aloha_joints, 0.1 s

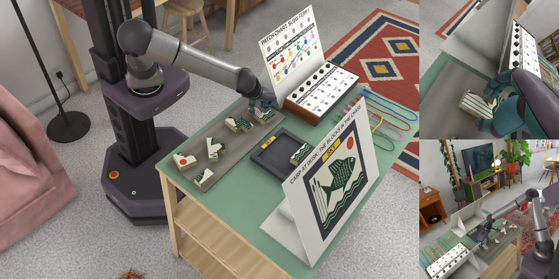R joints 36 41 65 106 -5 36 -63, 460 203 800, 0 0 -100, 12 99 0, 41, tips 15 19 124, 24 75 126, 6 75 125, -10 41 66, -21 39 59. Torso joints 496. Base. Camera 955 -614 1725, -43 48 -76, 74 68 1
[0.624, 0.721, 1.134, 1.854, -0.092, 0.633, -1.094, 0.43, 0.015, 0.019, 0.124, 0.024, 0.075, 0.126, 0.006, 0.075, 0.125, -0.010, 0.041, 0.066, -0.021, 0.039, 0.059, 0.496, 0.000, 0.000, 0.000]

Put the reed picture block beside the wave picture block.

[0.608, 0.747, 1.109, 1.865, -0.108, 0.599, -1.102, 0.33, 0.015, 0.024, 0.124, 0.024, 0.070, 0.126, 0.006, 0.071, 0.125, -0.009, 0.041, 0.066, -0.022, 0.039, 0.059, 0.496, 0.000, 0.000, 0.000]
